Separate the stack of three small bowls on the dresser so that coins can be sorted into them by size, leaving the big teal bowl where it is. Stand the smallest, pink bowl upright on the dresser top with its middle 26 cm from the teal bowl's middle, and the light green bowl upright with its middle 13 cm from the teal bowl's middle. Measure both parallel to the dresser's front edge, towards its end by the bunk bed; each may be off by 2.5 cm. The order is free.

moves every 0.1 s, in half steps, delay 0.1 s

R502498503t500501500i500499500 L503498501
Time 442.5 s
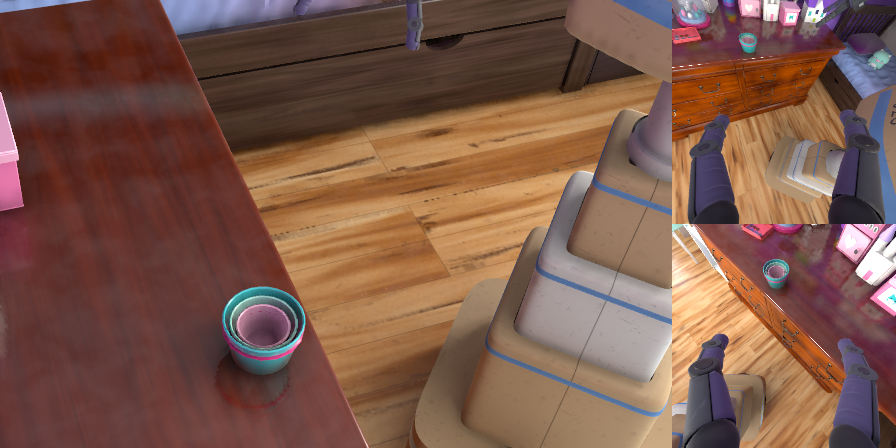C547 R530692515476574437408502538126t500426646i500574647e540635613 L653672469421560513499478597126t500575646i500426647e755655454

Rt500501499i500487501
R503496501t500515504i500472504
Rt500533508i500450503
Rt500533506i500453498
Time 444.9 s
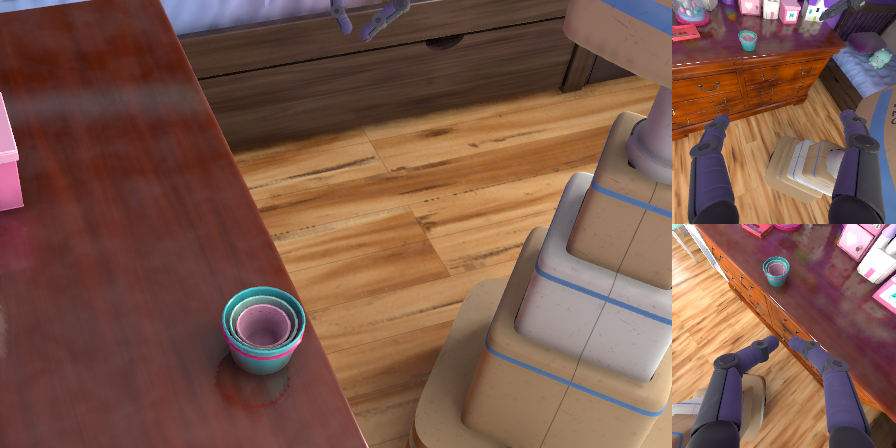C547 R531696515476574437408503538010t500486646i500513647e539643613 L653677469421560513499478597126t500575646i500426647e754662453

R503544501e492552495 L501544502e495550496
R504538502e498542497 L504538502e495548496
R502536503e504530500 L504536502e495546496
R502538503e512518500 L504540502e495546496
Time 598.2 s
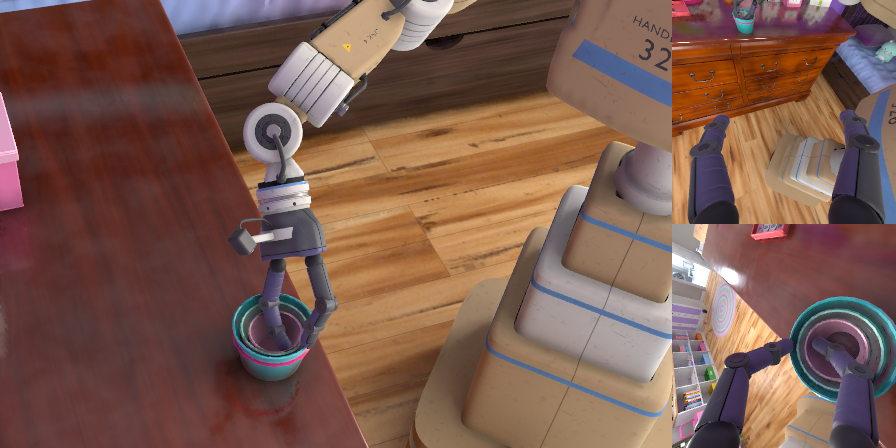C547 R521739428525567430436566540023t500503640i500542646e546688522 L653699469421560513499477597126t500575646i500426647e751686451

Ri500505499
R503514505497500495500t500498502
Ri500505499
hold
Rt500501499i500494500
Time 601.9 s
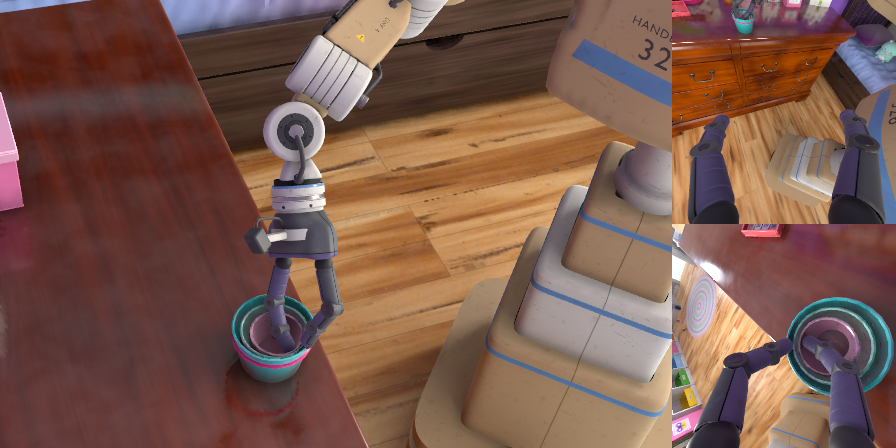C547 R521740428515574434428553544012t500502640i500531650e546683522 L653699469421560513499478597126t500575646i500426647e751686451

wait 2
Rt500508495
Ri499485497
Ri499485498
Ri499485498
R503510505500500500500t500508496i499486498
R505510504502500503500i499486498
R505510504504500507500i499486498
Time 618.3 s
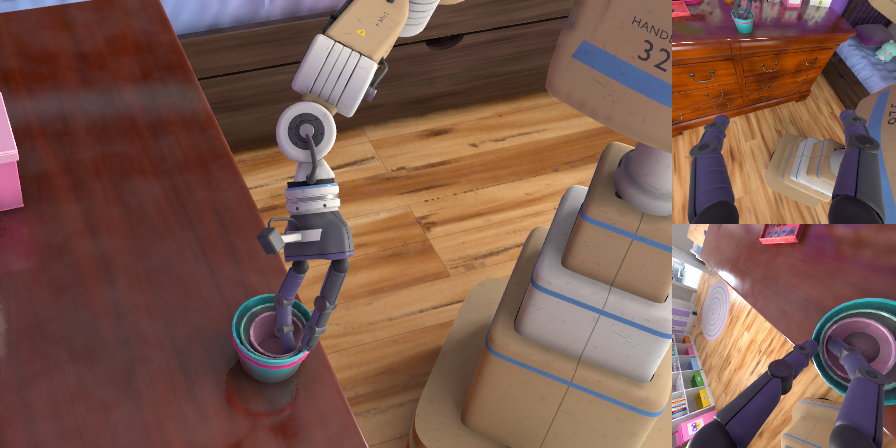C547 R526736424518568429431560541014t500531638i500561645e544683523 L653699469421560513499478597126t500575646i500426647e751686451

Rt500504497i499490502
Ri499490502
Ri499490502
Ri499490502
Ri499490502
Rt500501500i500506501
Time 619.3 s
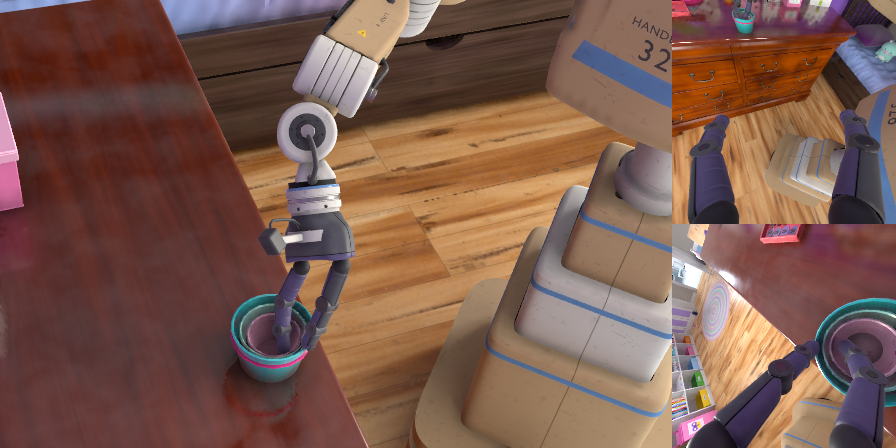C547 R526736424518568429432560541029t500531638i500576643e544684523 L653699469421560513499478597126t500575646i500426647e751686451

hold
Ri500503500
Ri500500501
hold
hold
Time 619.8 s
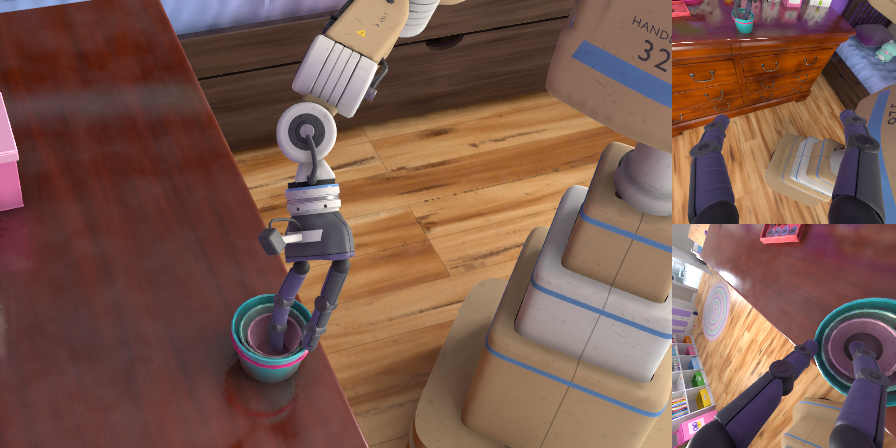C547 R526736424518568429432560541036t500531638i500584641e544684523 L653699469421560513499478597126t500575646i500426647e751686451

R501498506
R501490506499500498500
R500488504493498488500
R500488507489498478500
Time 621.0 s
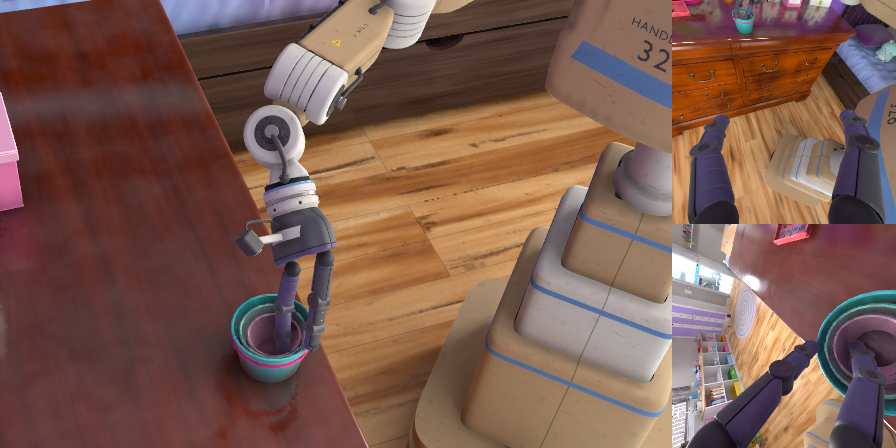C547 R526735425532556424445576533038t500530638i500585642e543689525 L653699469421560513499478597126t500575646i500426647e751686452

Rt500501499i500498502
Ri500496502
Ri500492503
Rt500502499i500491504
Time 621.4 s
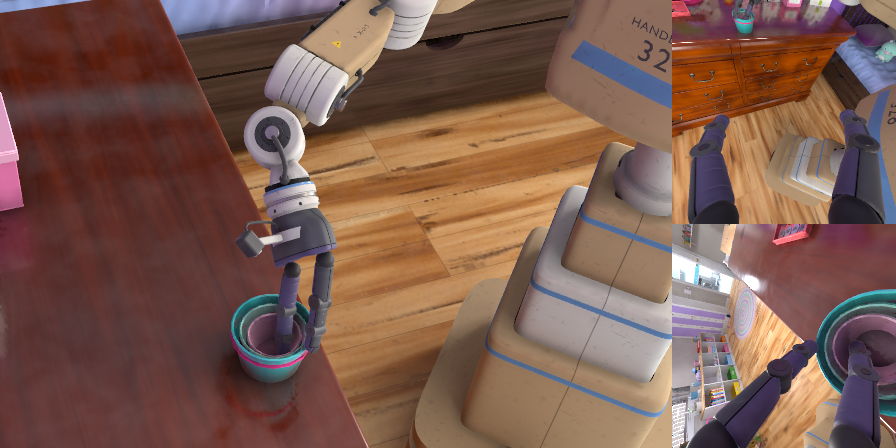C547 R526735425531556424445576533038t500530639i500584643e543689524 L653699469421560513499478597126t500575646i500426647e751686452

Ri500492503
Rt500503498i500494503
Ri500495502
hold
hold
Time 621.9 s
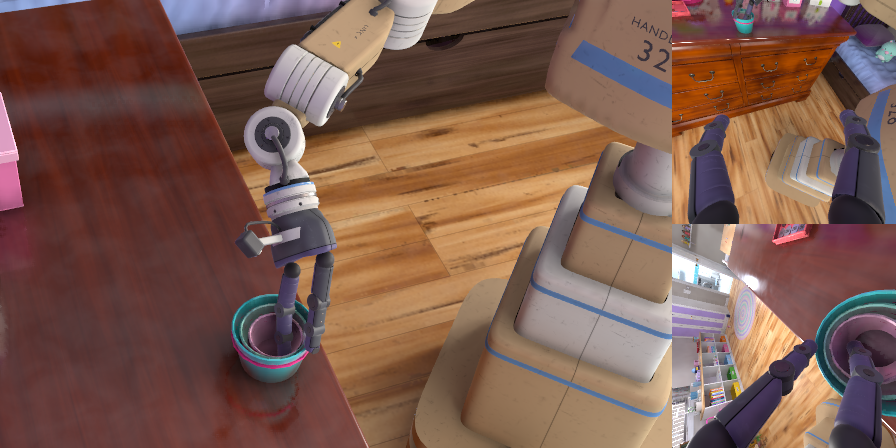C547 R526735425531556424445576533037t500530639i500583643e543689524 L653699469421560513499478597126t500575646i500426647e751686452

hold
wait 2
Rt500499500i500499501
Rt500499500
Rt500501500
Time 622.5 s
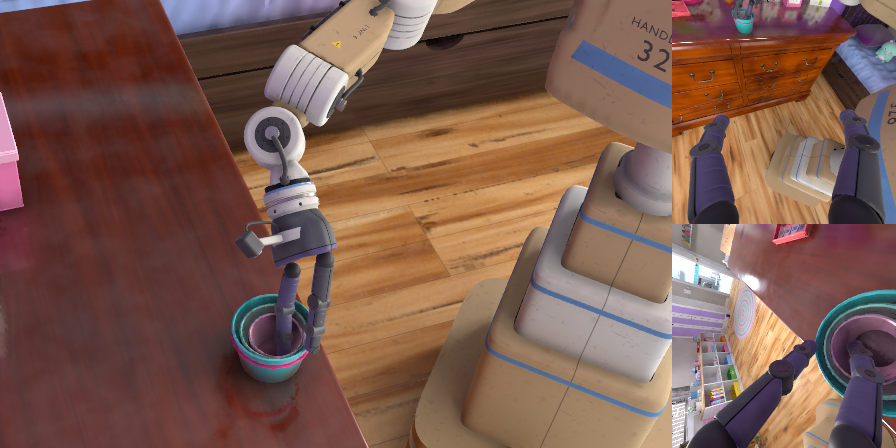C547 R526735425532556424445576533038t500529639i500584642e543689524 L653699469421560513499478597126t500575646i500426647e751686452

Ri500497501
Ri500496501
Ri500495501
Ri500495502
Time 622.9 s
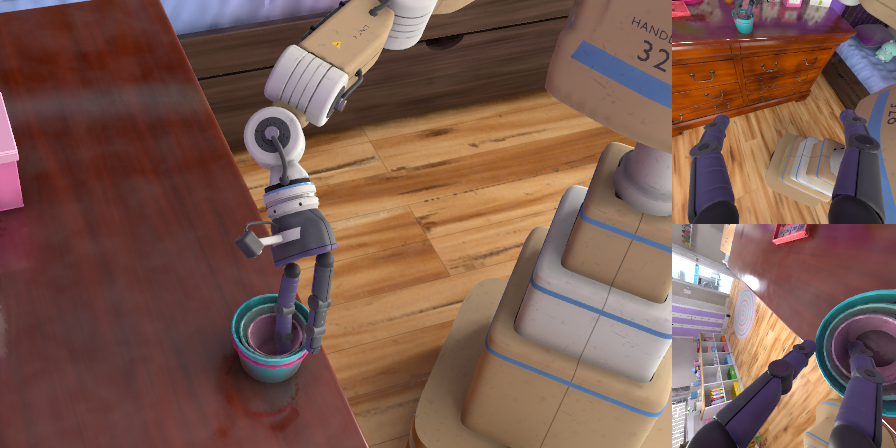C547 R526735425532556424445576533038t500529639i500583642e543689524 L653699469421560513499478597126t500575646i500426647e751686452

Ri500495502
Ri500495503
Ri500495504
hold
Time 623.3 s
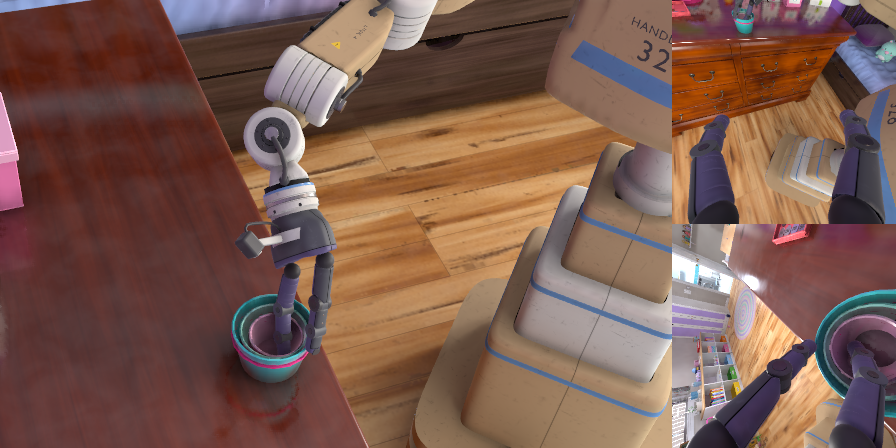C547 R526735424532556424445576533037t500529639i500583642e543689524 L653699469421560513499478597126t500575646i500426647e751686452

hold
hold
R503490505
R501484506i500495501
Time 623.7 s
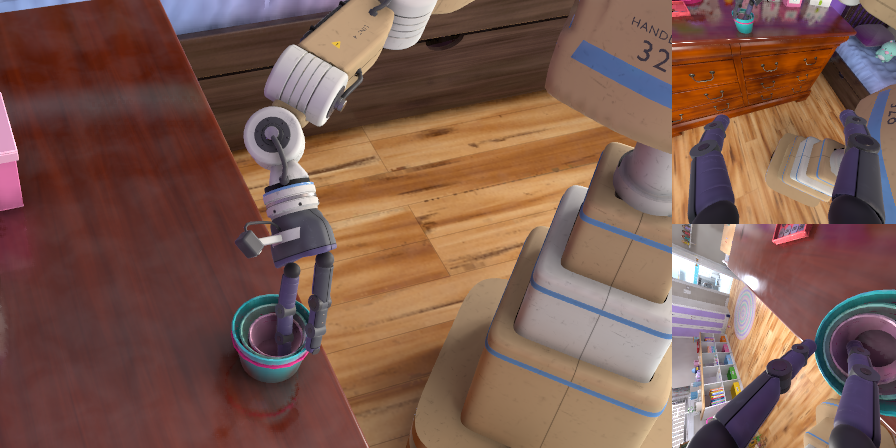C547 R526735425532556424445576534037t500529640i500582643e543689524 L653699469421560513499478597126t500575646i500426647e751686452

R496486509i500497500
R490490511i500501497
R493492509i500504497
Ri500504498
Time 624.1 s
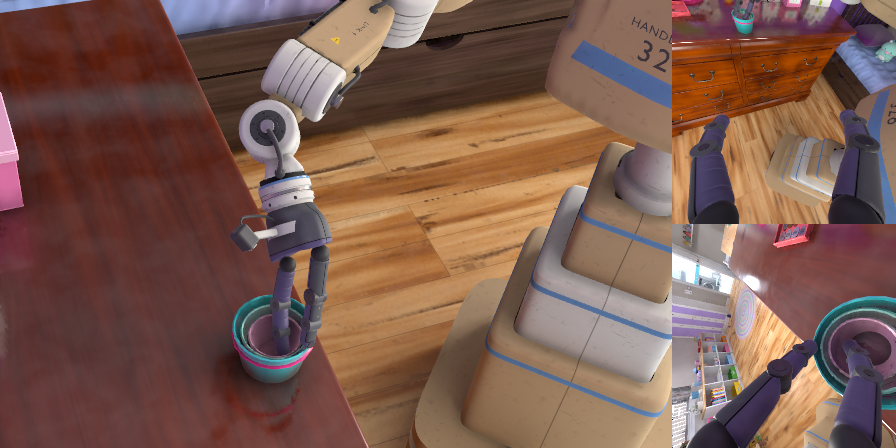C547 R524733425532556424445576533033t500530639i500579643e544688523 L653699469421560513499478597126t500575646i500426647e751686452

Ri500503500
hold
Ri500493504
Ri500490505
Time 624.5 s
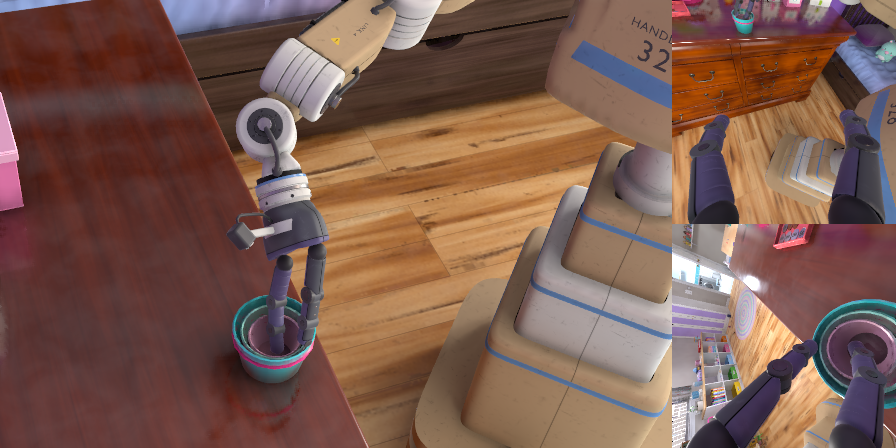C547 R524733425532556424445577533037t500530639i500583642e544688523 L653699469421560513499478597126t500575646i500426647e751686452

Ri500492504
hold
hold
hold
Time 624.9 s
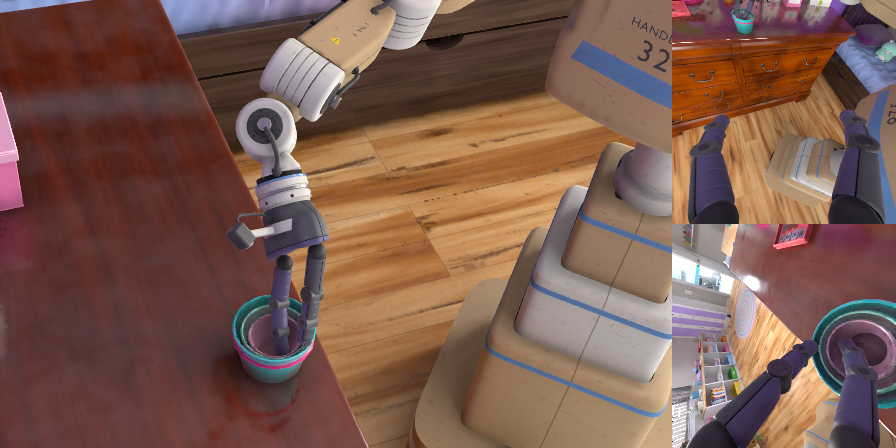C547 R524733425532556424445577533028t500530639i500574647e544688523 L653699469421560513499478597126t500575646i500426647e751686452

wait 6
R506496506
hold
R506496506
hold
hold
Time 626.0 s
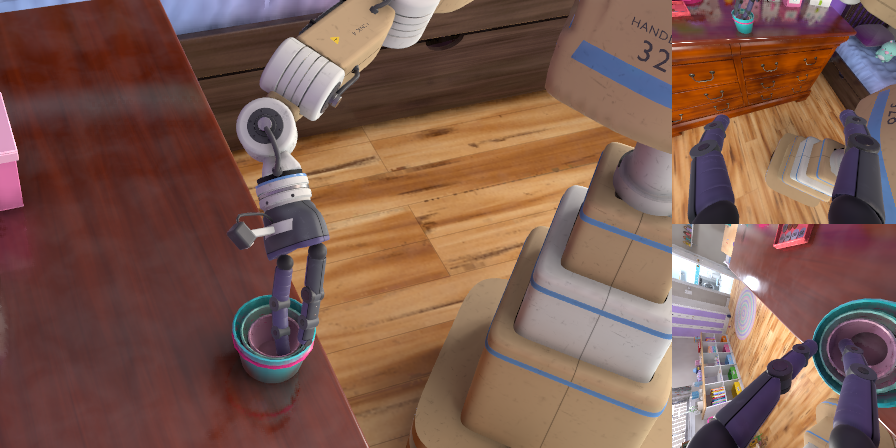C547 R524733425532556424445577533028t500530639i500574647e543688524 L653699469421560513499478597126t500575646i500426647e751686452

R510500506501500502500
R517504506501500506500e494498506
R516506507501500506500e494500506
R509506507e502506496
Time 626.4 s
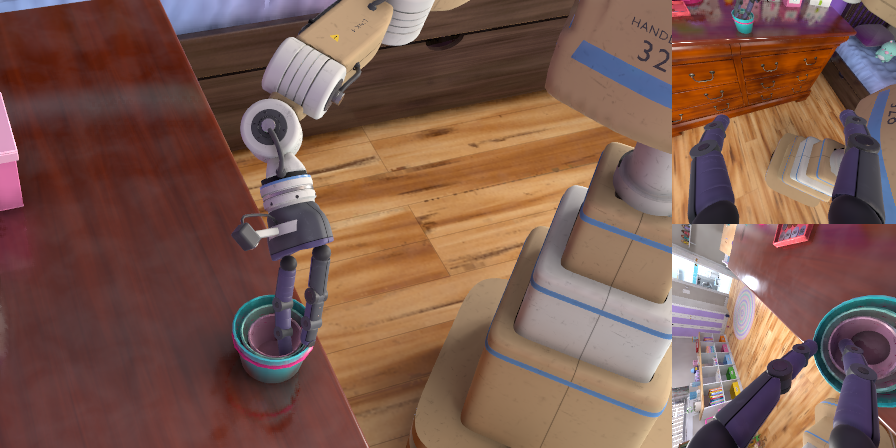C547 R525734425530557424443575534028t500530639i500574647e542687526 L653699469421560513499478597126t500575646i500426647e751686452

R506506506i500499500e507508491
R506508506i500498500
hold
hold
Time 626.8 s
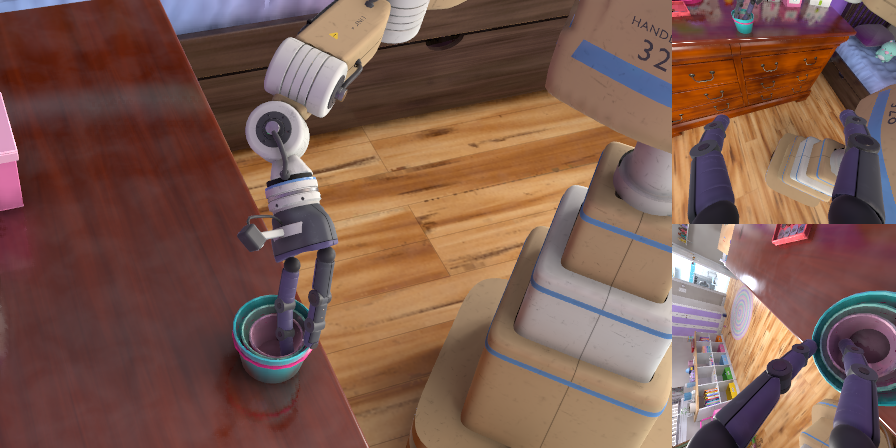C547 R526735426530558424442574534029t500528640i500573647e542688526 L653699469421560513499478597126t500575646i500426647e751686452

Ri500495499
Ri500486502
Rt500502499i500485503
Ri500490503
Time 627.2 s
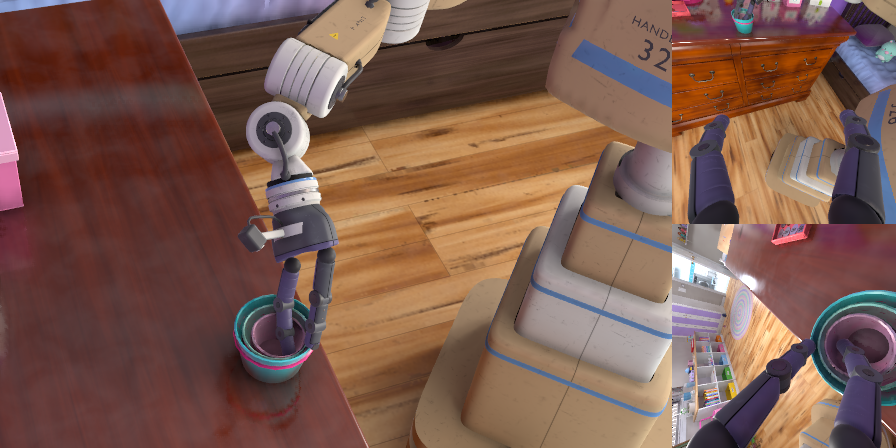C547 R526735426530558424442574534026t500527641i500569646e542688526 L653699469421560513499478597126t500575646i500426647e751686451

Rt500505497i500494502
Ri500496501
hold
Rt500503498
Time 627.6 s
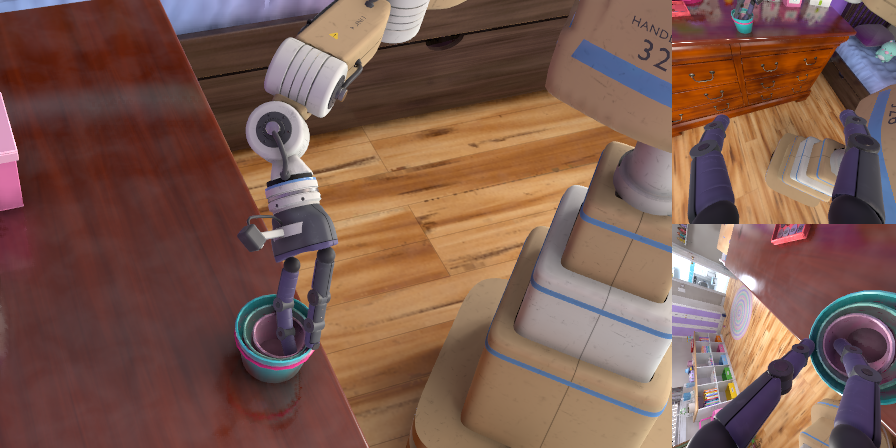C547 R526735426530558424442574534025t500527641i500568647e542688526 L653699469421560513499478597126t500575646i500426647e751686452

hold
Ri500495502
Ri500496502
hold
Rt500503498i500490500
Ri500486501
Ri500487501
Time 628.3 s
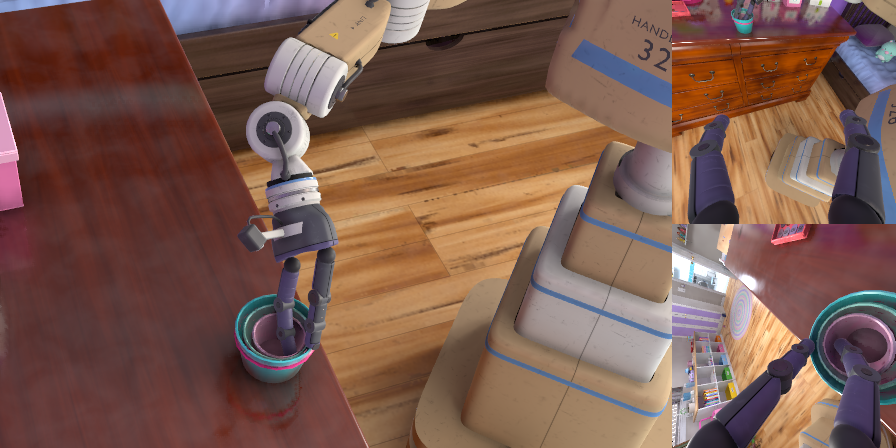C547 R526735426529558424442574534024t500527641i500567646e542688526 L653699469421560513499478597126t500575646i500426647e751686452

Ri500491502
Ri500493502
Ri500494501
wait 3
Ri500494502
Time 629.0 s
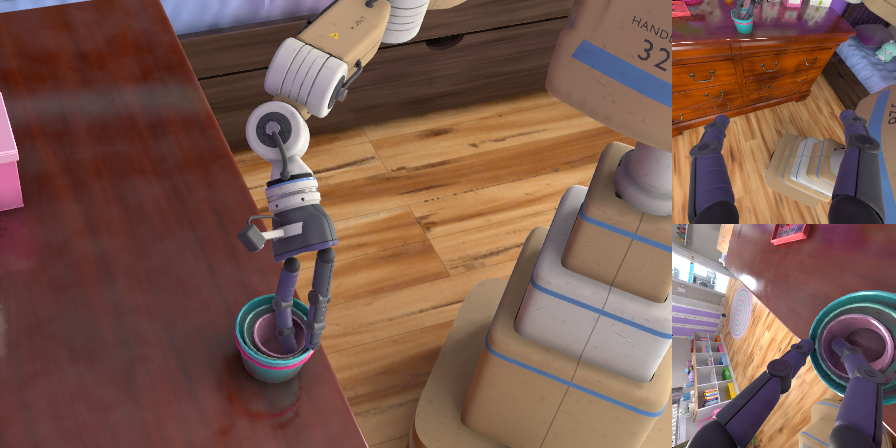C547 R526735426529558424442574534023t500526641i500566646e542688526 L653699469421560513499478597126t500575646i500426647e751686452

hold
Ri500495501
hold
Ri500495501
R507504503500500500500
R507504503501500502500
R505504504502500503500i500496501
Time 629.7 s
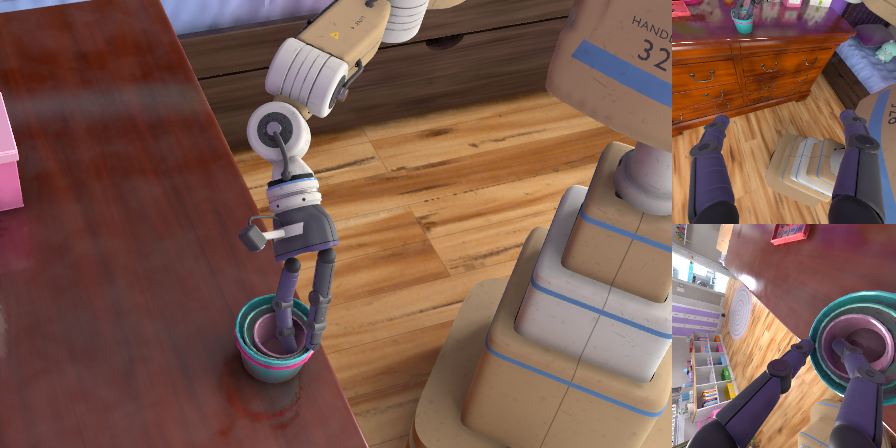C547 R526735426529559424441573534023t500526641i500566646e542688526 L653699469421560513499478597126t500575646i500426647e751686452

hold
R505504504501500502500
R505504504502500503500i500496500
R504504502502500503500t499504497
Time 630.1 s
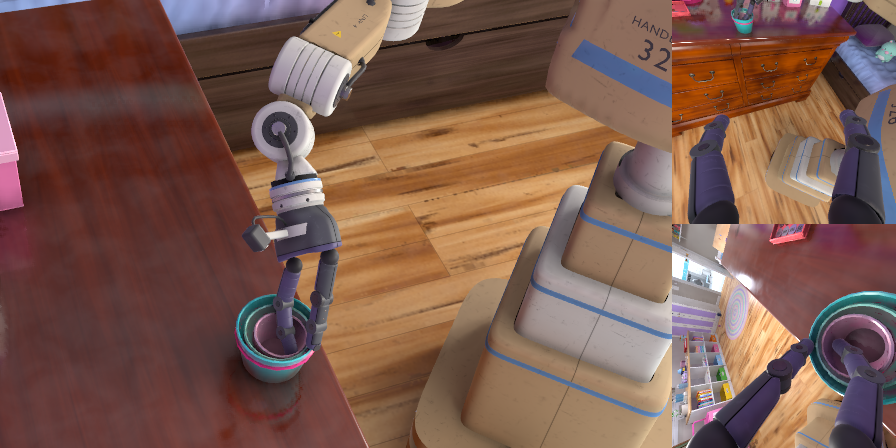C547 R526735426527560425439571535023t500526641i500565646e541687526 L653699469421560513499478597126t500575646i500426647e751686452

R504504502502500503500t499504497i500497499
R503504505502500503500t499504498
R503506505502500503500t499503498
Rt499502499
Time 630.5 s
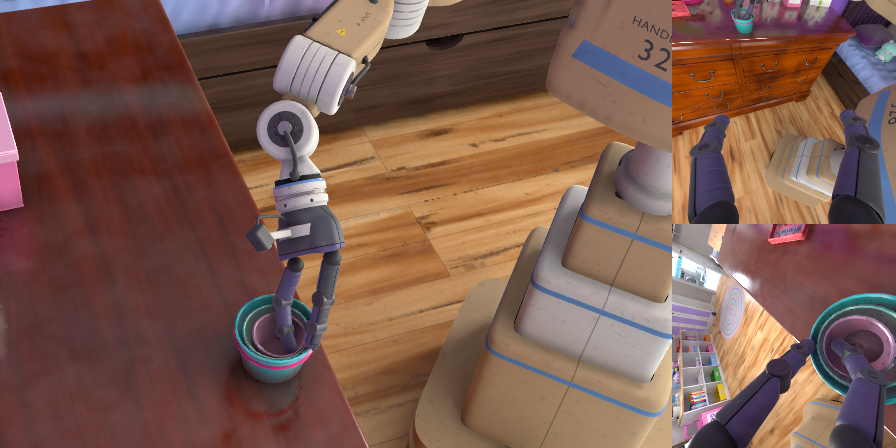C547 R526735426525562426436568536020t500528640i500564644e542686526 L653699469421560513499478597126t500575646i500426647e751686452

Ri500488500
Rt500502498
Rt500503498i500492500
Rt500505497i500496500
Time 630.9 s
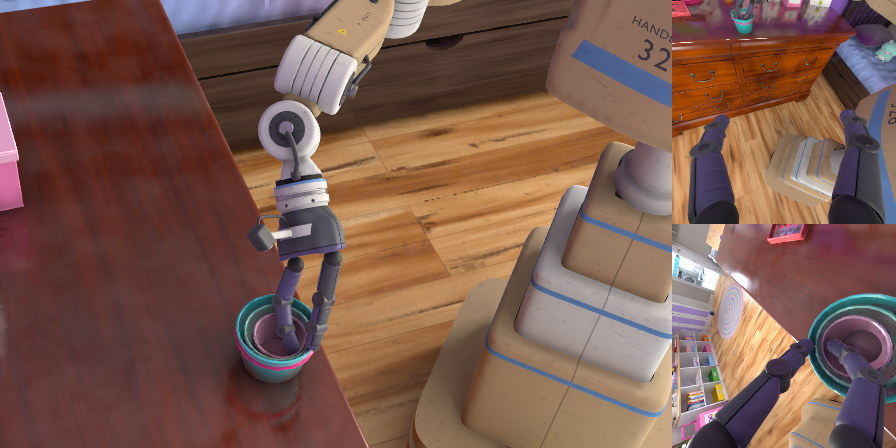C547 R526735426525562426436568536017t500525642i500559644e542686526 L653699469421560513499478597126t500575646i500426647e751686451

Rt500505497i500491503
Ri500479503
Rt500502499
Rt500503498
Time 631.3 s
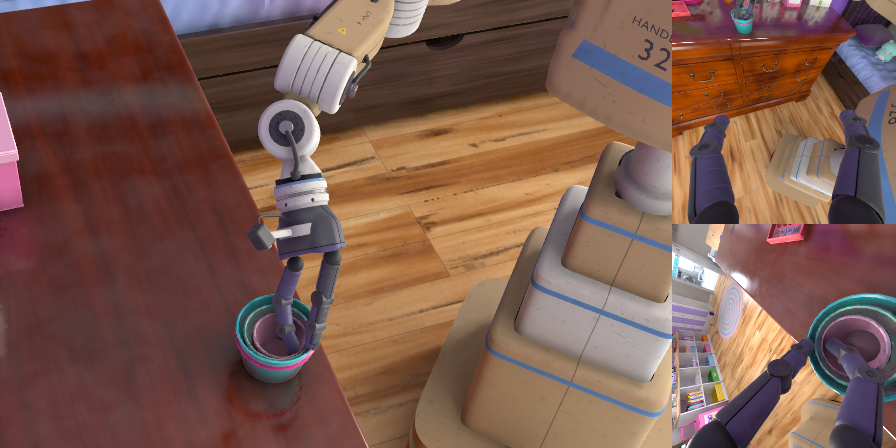C547 R526735426524563426436568536015t500525642i500556646e542686526 L653699469421560513499478597126t500575646i500426647e751686451

Rt500505496i500484501
Rt500507496i499487501
Ri499489500
Ri499490500
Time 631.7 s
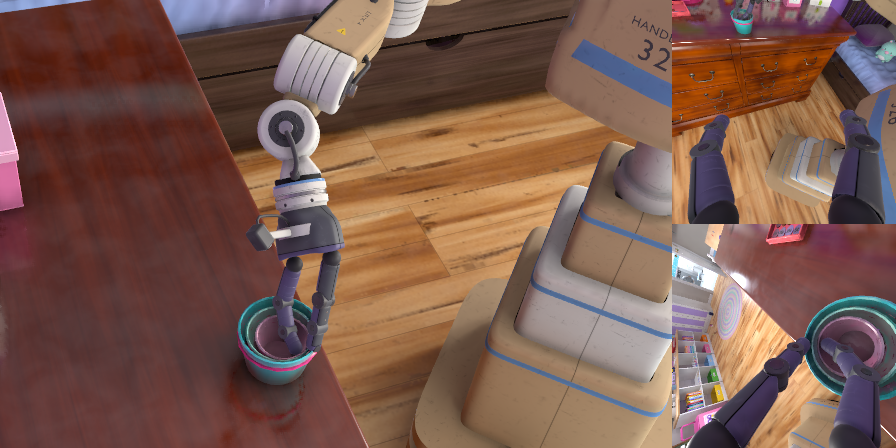C547 R526735426524563426436568536013t500524643i500553646e542686526 L653699469421560513499478597126t500575646i500426647e751686451

R507504503i499489500
Ri499489501
Rt500506496i499489501
Ri499489501
Ri499489501
Ri499489501
R507504503500500500500i499490501
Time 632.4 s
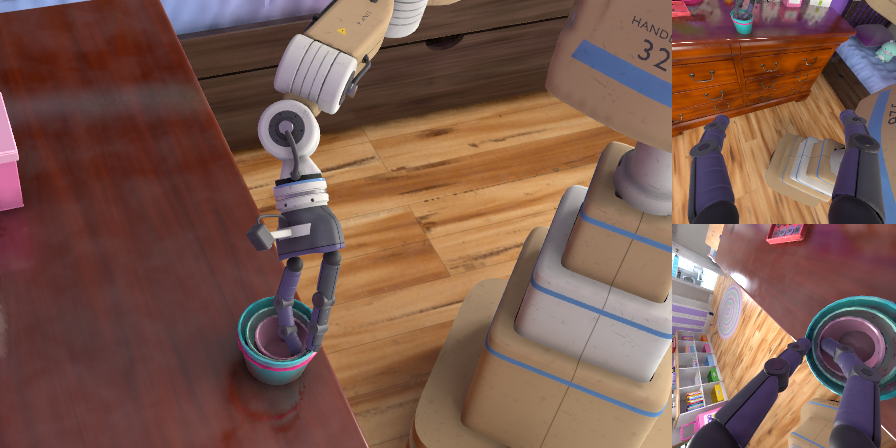C547 R526735426524563426436568536013t500523643i500553646e542686526 L653699469421560513499478597126t500575646i500426647e751686451

R507504503501500502500i498490501
R507504503502500503500i498490500
R507504503502500503500i498490500
R505504504502500503500t500506497i498491500
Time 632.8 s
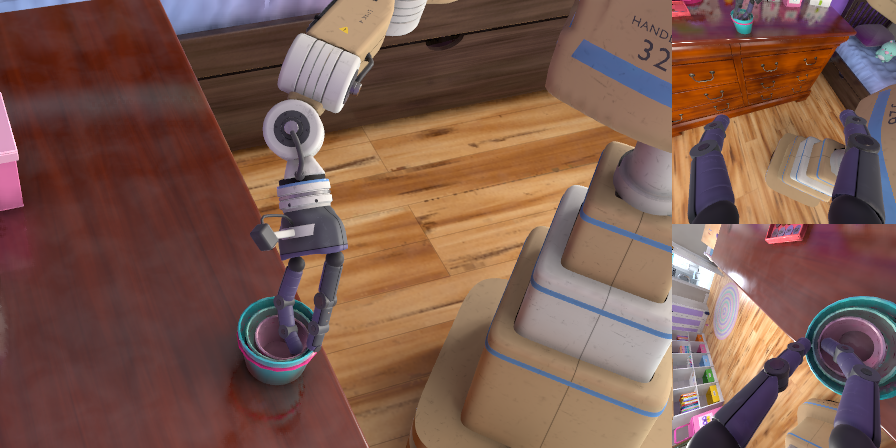C547 R526736426522565427433565537013t500523643i500552646e541686526 L653699469421560513499478597126t500575646i500426647e751686452

Ri498492501
R505504504502500503500t500505497i498492501
R504504502502500503500i498493501
R504504502504500502500i498494500
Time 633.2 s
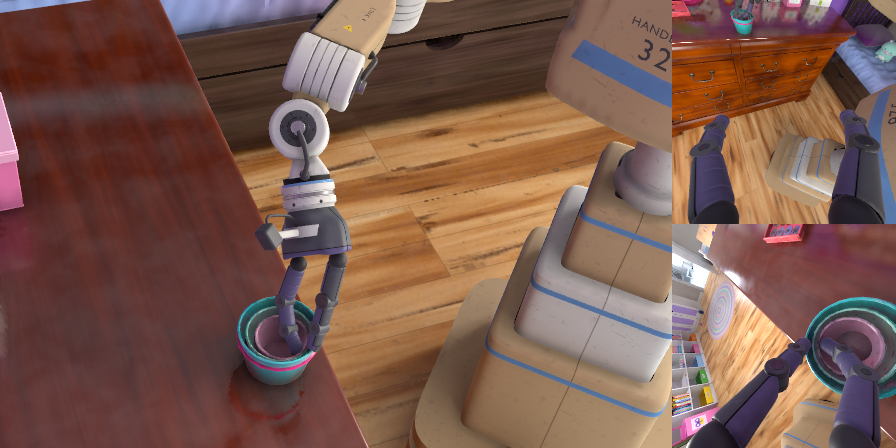C547 R526736426520566428431562538011t500524643i500551647e541685526 L653699469421560513499478597126t500575646i500426647e751686452

R505504504504500502500t500504498i498494500
R505504504501500502500t500503498i497494500
Ri497495500
Rt500503498i497496500
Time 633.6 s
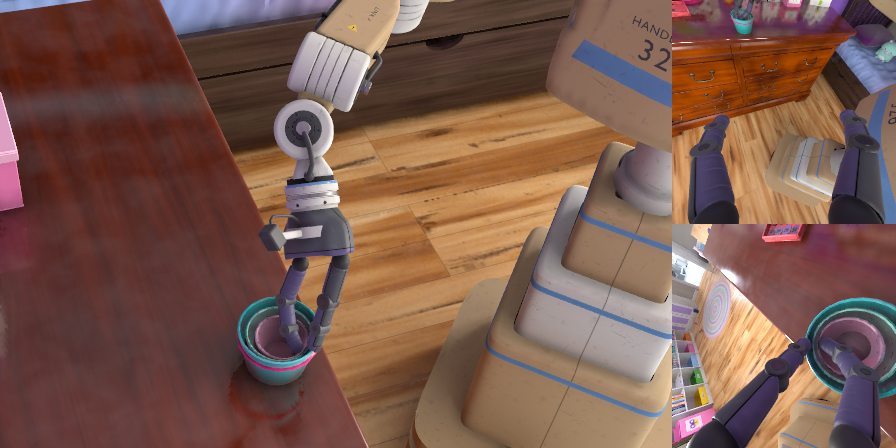C547 R526736426519567429430560538011t500523643i500551646e542684526 L653699469421560513499478597126t500575646i500426647e751686451

Ri497496500
Rt500506496i500492500
Ri500478500
hold
Ri500480500
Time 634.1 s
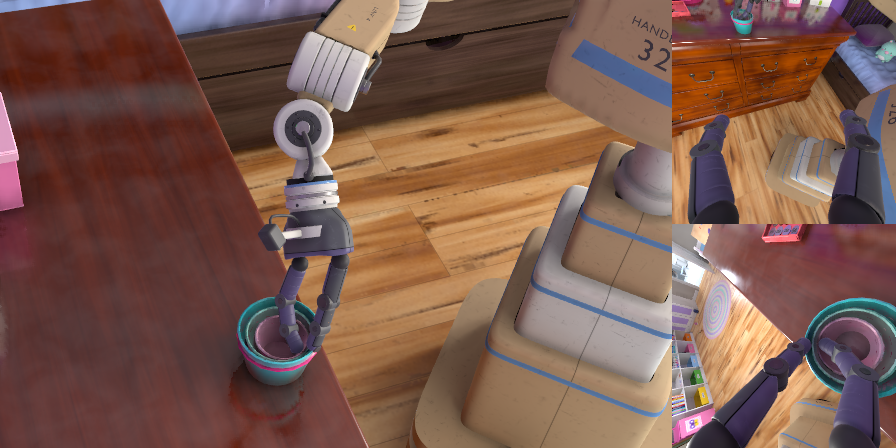C547 R526736426519567429430560539008t500523643i500547647e542684526 L653699469421560513499478597126t500575646i500426647e751686452

Rt500507495i500485500
Rt500508495i499493500
Ri499495500
Ri499495500
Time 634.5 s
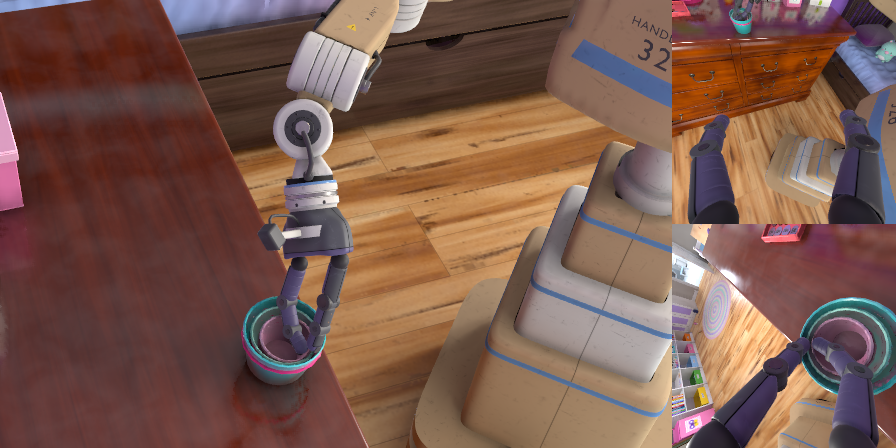C547 R526736426519567429430560539003t500523643i500542647e542684526 L653699469421560513499478597126t500575646i500426647e751686452

Rt500506496i499495500
Ri499494500
Rt500505497i498494500
Ri498495501
